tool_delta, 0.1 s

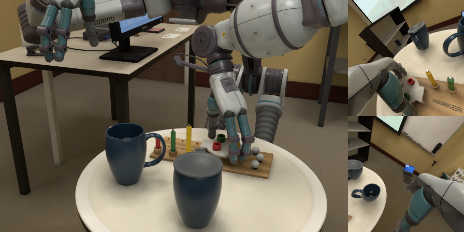R -218 195 845, 0 100 0, -38 0 -93, 119, tips 21 -13 152, 30 130 154, 6 130 155. L 127 429 831, 1 100 1, -40 -1 92, 105, tips 22 5 153, 33 -120 155, 9 -121 154. Camera 474, 0 40 92, 100 -1 0

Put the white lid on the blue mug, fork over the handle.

R500500500 L500500504500500500499i500500500m500500500
